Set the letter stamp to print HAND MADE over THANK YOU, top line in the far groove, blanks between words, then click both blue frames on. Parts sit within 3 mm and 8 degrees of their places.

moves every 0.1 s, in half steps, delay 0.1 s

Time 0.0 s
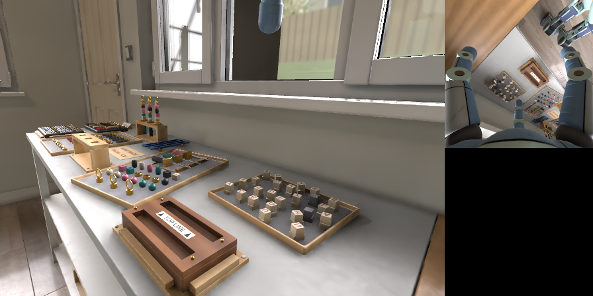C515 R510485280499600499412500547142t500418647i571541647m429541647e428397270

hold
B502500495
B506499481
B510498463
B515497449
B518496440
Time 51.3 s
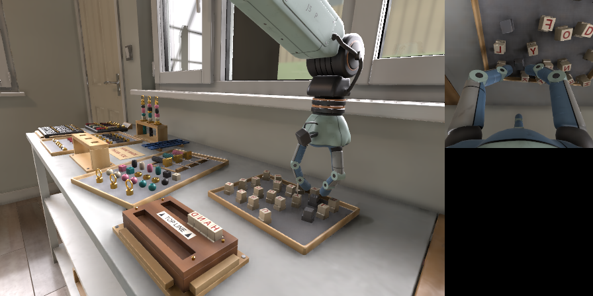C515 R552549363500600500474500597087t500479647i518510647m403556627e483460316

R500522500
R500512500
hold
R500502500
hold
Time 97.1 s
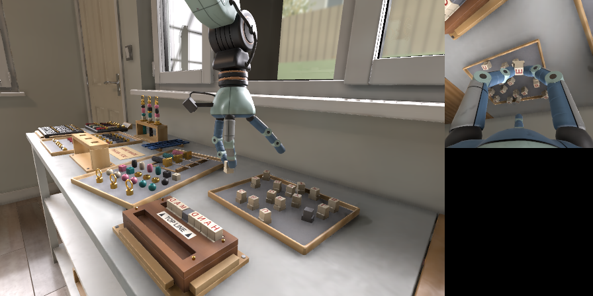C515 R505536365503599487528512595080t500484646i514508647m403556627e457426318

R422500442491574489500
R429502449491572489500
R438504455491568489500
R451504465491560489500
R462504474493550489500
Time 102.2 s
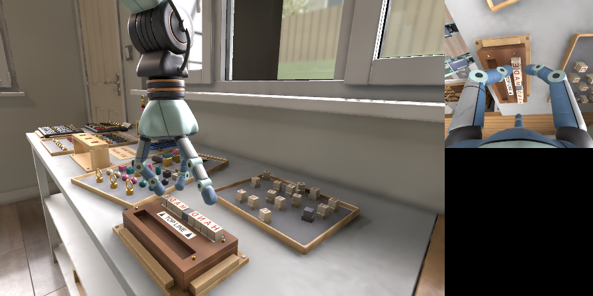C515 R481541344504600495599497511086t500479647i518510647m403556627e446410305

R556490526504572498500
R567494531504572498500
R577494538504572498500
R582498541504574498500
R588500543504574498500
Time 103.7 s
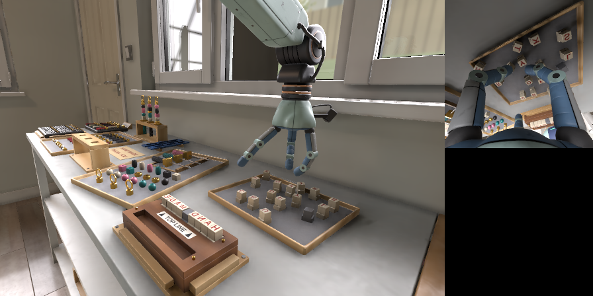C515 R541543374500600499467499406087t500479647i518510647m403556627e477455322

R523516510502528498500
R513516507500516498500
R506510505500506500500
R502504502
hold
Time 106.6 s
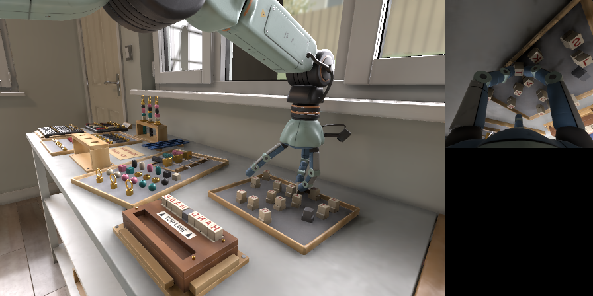C515 R546552377500600500443500418080t500484647i514509647m403556627e481470323

R500498500t500502500
R500482500i498495498
R498464498500498500500
R489456487500480500500
R479456474498460502500
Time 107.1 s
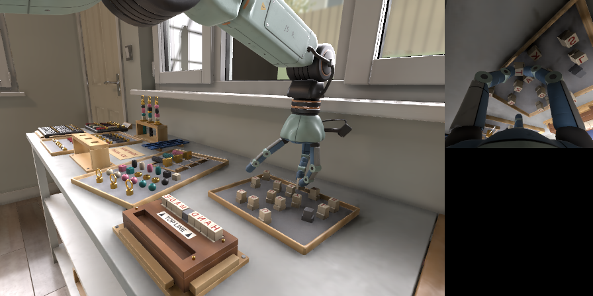C515 R546549376500600500443500418080t500484647i514508647m403556627e480467323

R468464461496444502500
R459474452496432502500
R452480443496428504500
R444482436495428506500
R439484429495428506500
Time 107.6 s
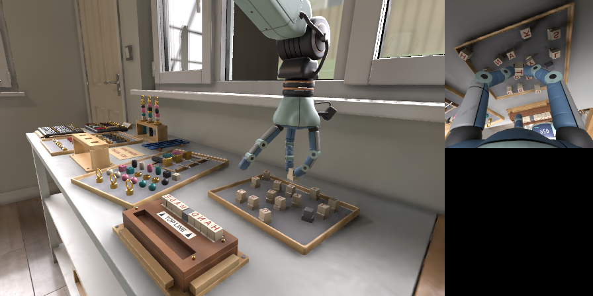C515 R537540365499600497493497400080t500484647i514508647m403556627e474444317

R435488425495430506500
R433490423495430508500
R432492421495430508500
R430494420495428510500
R432494421495428510500
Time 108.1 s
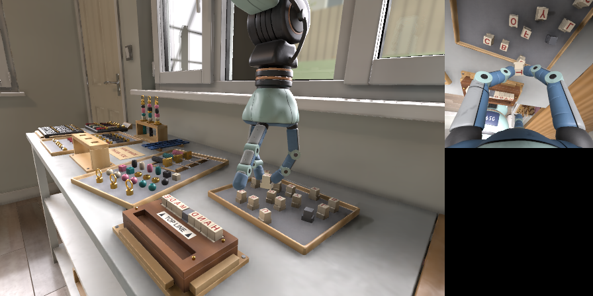C515 R519537344498600493557495418080t500484647i514508647m403556627e464423307

R433496425497428510500
R437500427497430512500
R442502434497430512500
R450504443497432512500
R459504454497438510500
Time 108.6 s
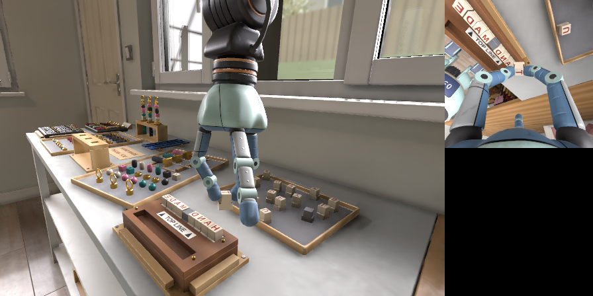C515 R501536324495599488596501472080t500484647i514508647m403556627e454411298

R467504465499444510500
R475506473499452510500
R480508480497464508500
R486508484498476504500
R491508491500486504500
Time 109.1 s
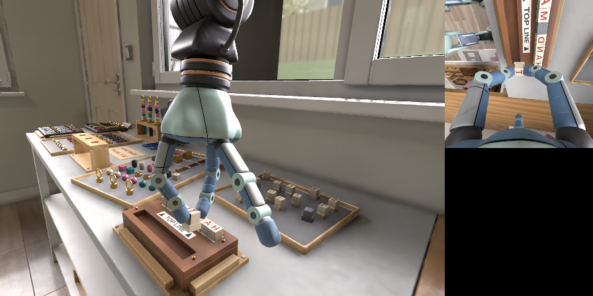C515 R493537314494599484597510521080t500484647i514508647m403556627e451408295

R496504496500494502500
R498502498500498500500
hold
R500500500
hold
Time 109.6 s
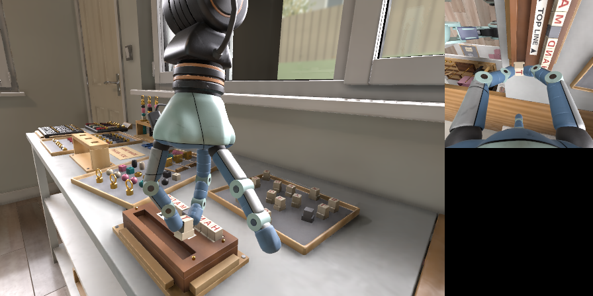C515 R491538313494598484596511527080t500484647i514508647m403556627e451408295

hold
R500512500494506499500
R498524498490510497500
R498524498494508497500
R500516500
R500510500
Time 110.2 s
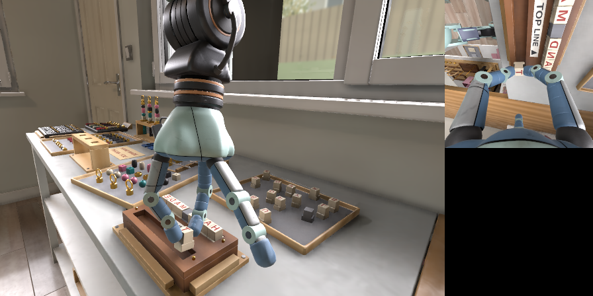C515 R491543312494598480597511522080t500484647i514508647m403556627e453410298

R500506500
R502504502
R504504502
R504504502
R502504500500500498500
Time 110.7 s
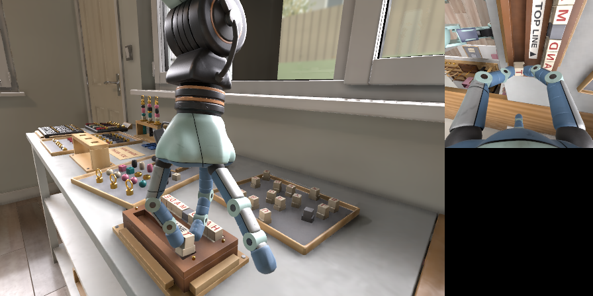C515 R492544313494598480597511522080t500484647i514508647m403556627e454411299

R498506496507500493500
R497506492513500487500
R499506490515500487500
R501506490517500492500
R503506492516500500500
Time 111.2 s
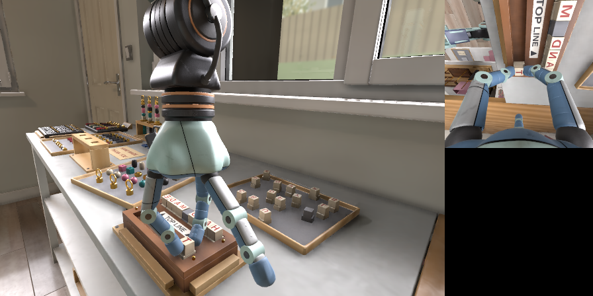C515 R491546311502599489597501522080t500484647i514508647m403556627e452409296

R502504496512500505500
R502502498506500505500
R500502500502500502500
hold
hold
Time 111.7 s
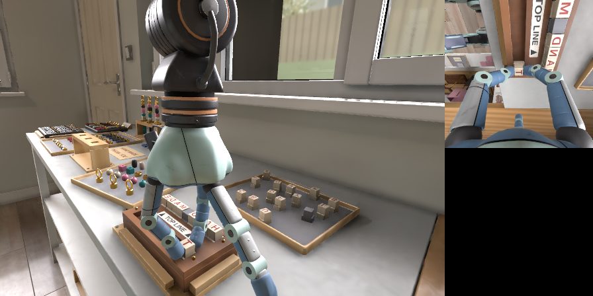C515 R492546311499600496597502522080t500484647i515507647m403556627e453408294

Rt500498500i502501500
hold
hold
Rt500498500i502501500
Ri502501500
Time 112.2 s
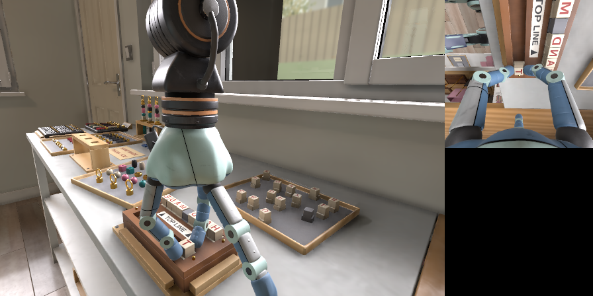C515 R492547311499600496597502522084t500482647i517509647m403556627e453409294

Rt500498500
Rt500498500i501501500
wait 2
Ri500501500
Rt500500499
hold
R500498500
R502482502500502500500
R505468511500506500500
R516468538502522498500
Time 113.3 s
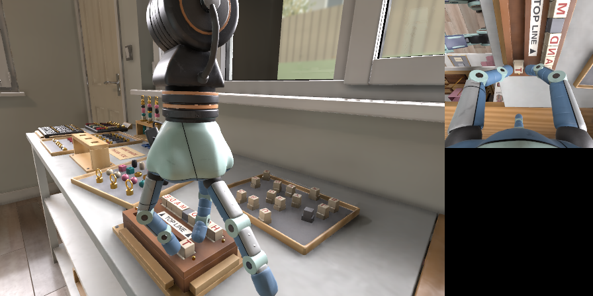C515 R492544311499600496598502521086t500479646i518510647m403556627e452408293

R532476566502536498500
R543484589502542498500
R548490599502540498500
R550494606504538498500
R550496606504536498500
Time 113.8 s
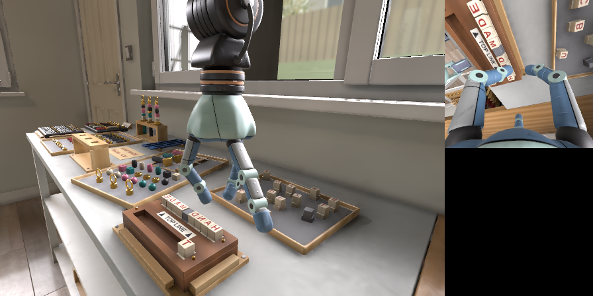C515 R502539333500600498599500488086t500479646i518510647m403556627e454411299

R550500606504532498500
R550502604504530498500
R550504606504532498500
R548506603502532498500
R550510604504534498500
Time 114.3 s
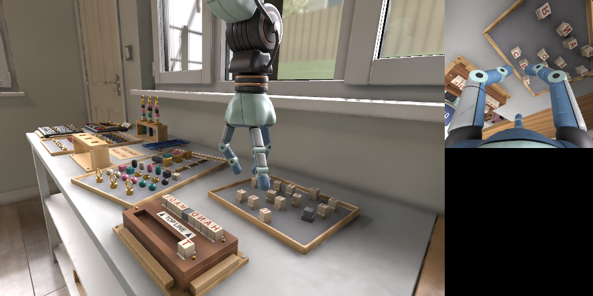C515 R515539362501600500591499458086t500479646i518510647m403556627e462425312

R550512604504536498500
R545514595504534498500
R538516582504534498500
R531518568504532498500
R523518551504526498500
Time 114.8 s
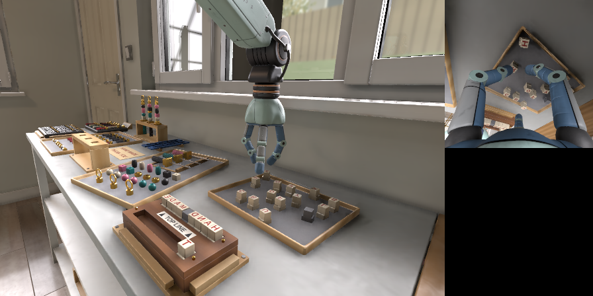C515 R527543387501600501572500431086t500479646i518510647m403556627e469449326

R517518534504516498500
R510516519502508498500
R505510509
hold
hold
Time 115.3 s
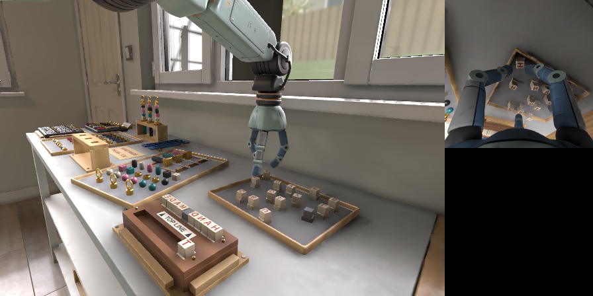C515 R530547394503600502564500423086t500479646i518510647m403556627e471463331

hold
hold
R504508498504504496500
R506516497509506493500
R502522496
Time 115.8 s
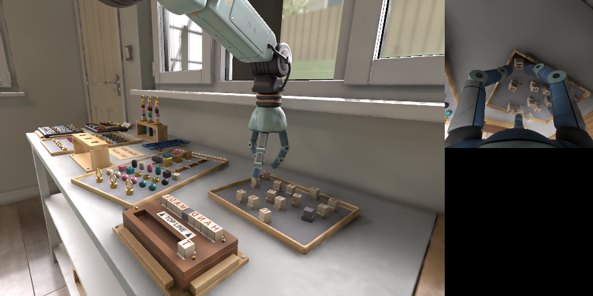C515 R531548394504600505563501422086t500479646i518510647m403556627e471461330

R500526500
R500522502
R500514500
hold
hold
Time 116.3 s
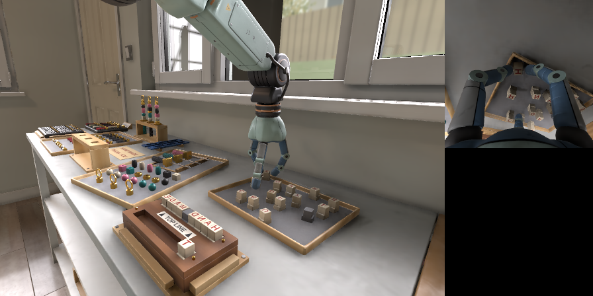C515 R531553393506600506562501422086t500479646i518510647m403556627e471461330

hold
Rt500502500i498499500
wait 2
Rt500502500i498499500
Rt500502501i498499500
Rt500502501i498499500
Rt500502500i498499500
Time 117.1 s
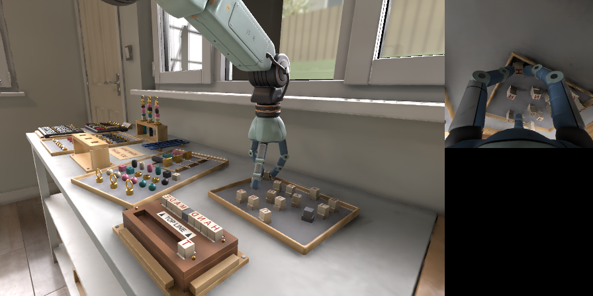C515 R531553393506600506562501422082t500482647i515509647m403556627e471461330

hold
Rt500503499i498498499
Rt500503499i497497499
Rt500504498i497497498
Ri497496498
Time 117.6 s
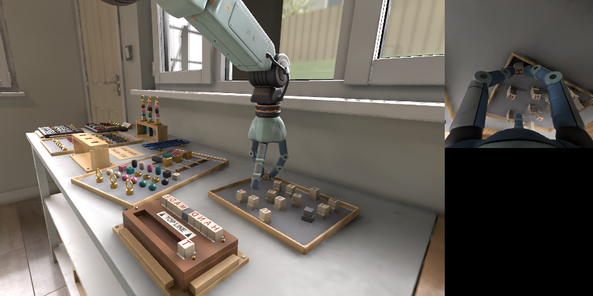C515 R531553393506600506562501422080t500484647i514509647m403556627e471461330

R500498500
R500482500
R498464496500498500500t500502500
R486452476498486502500
R475448451496470502500
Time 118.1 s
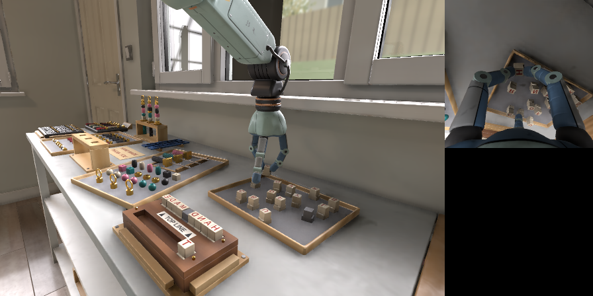C515 R531548392506600506564501423080t500484647i514508647m403556627e471458329

R461458426494462503500
R449468406491458505500
R444478400491458505500
R444484398491462505500
R444488398493466505500
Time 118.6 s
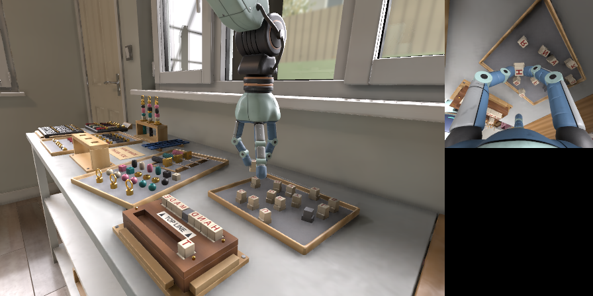C515 R518538370501600502587500451080t500484647i514508647m403556627e465433318

R444492398493466505500
R444494398493466505500
R444496400493466507500
R442498398495466508500
R446500402495466508500
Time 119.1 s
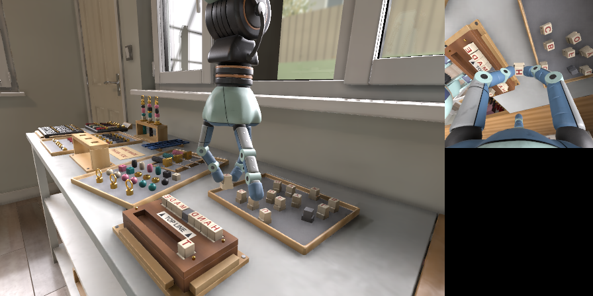C515 R502536341496600497598503481080t500484647i514508647m403556627e456415305

R449502408495464508500
R456506421495466508500
R464508436495468508500
R473508449495472508500
R481510466497480506500
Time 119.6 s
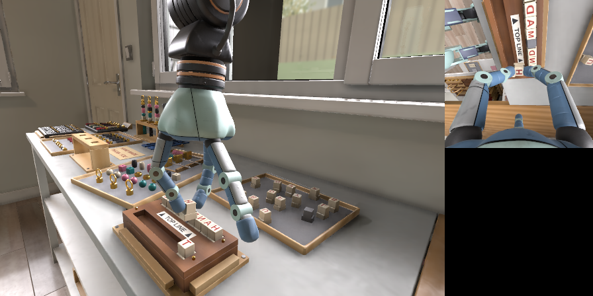C515 R490537319492599492599509512080t500484647i514508647m403556627e450407295

R488510479498488504500
R495506491
hold
hold
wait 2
R502512500498496504500
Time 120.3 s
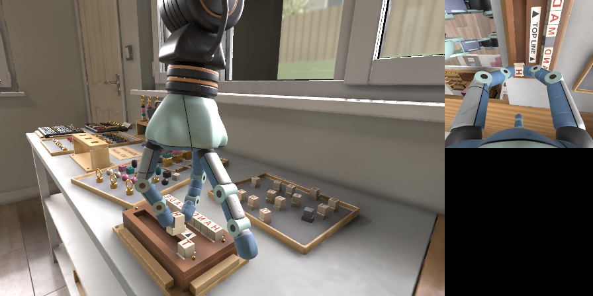C515 R488539315490599490597512520080t500484647i514508647m403556627e450407294

R502522500493494505500
R504522500496496504500
R502516500
R500510498
R500506500
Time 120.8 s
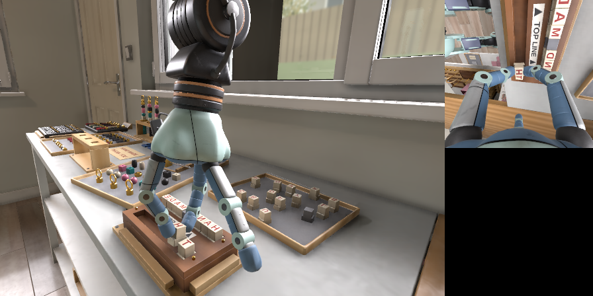C515 R488543315488598487596515522080t500484647i514508647m403556627e454410297

R502504502
R504504502
hold
R502504500
R498506496507500493500
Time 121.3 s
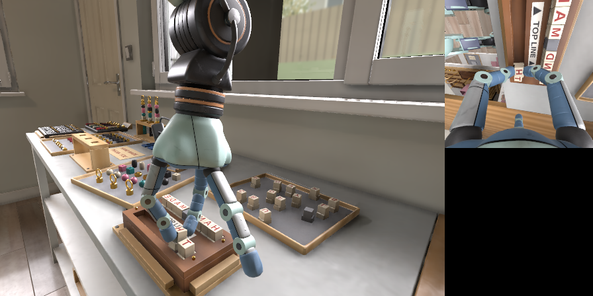C515 R489545315488598487596515522080t500484647i514508647m403556627e455411298

R497506492513500487500
R499506490517500488500
R503506490519500492500
R503506492514500499500
R502506496512500505500
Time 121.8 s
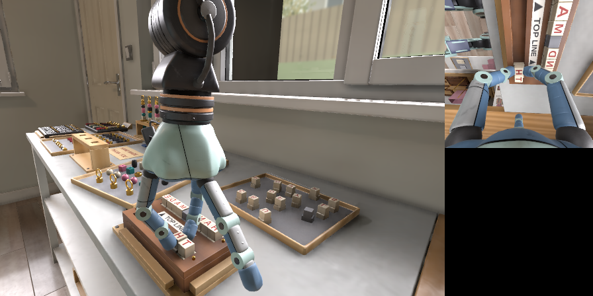C515 R489546314495600499597505523080t500484647i514508647m403556627e453408294

R502504498
hold
hold
Rt500498500i502501500
hold
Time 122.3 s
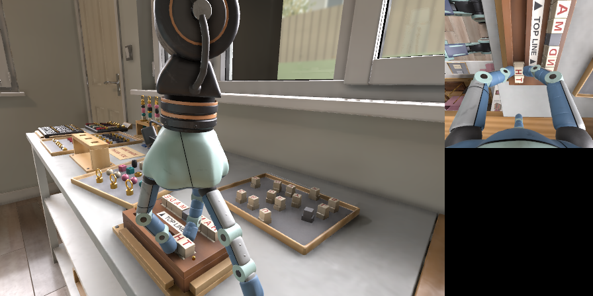C515 R489547314493600504597506524080t500484647i514508647m403556627e454409293

hold
Rt500498500i502501500
hold
Rt500498499i502501500
Rt500498499i501501500
Ri501501500
hold
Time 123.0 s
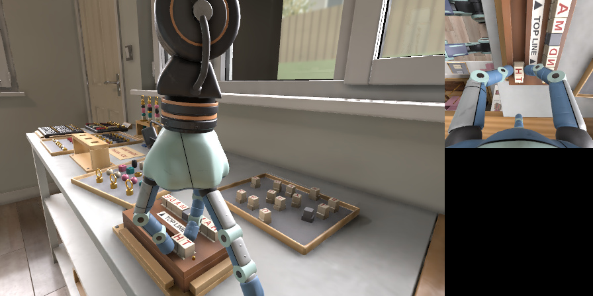C515 R489547314493600504597506524086t500479646i518510647m403556627e454409293

hold
R500484500
R504470504
R522468524
R543474547498500498500
R558482560
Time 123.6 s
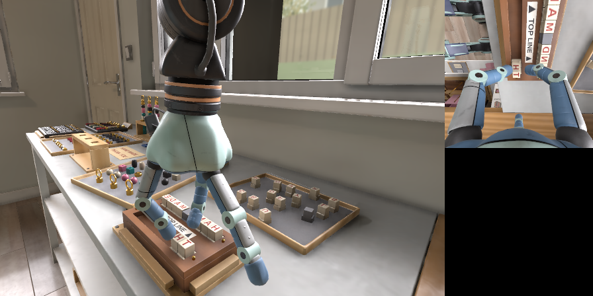C515 R491542316493600504597505524086t500479646i518510647m403556627e452407292

R565488569498498498500
R569494571
R571498574500500498500
R571500572500500496500
R569500571
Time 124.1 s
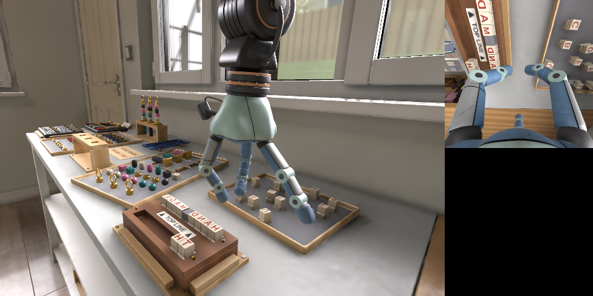C515 R509539334495600502597504524086t500479646i518510647m403556627e460415300

R567502571500498496500
R569506573
R569510571500500496500
R569510571498500496500
R564512565
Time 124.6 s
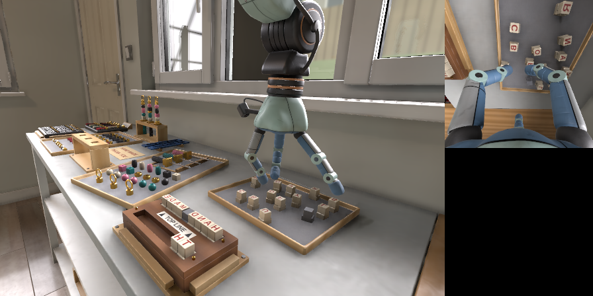C515 R528540354497600501597502525086t500479646i518510647m403556627e470431311

R556516558500498496500
R544516545
R533516535
R522518522500500498500
R513516511
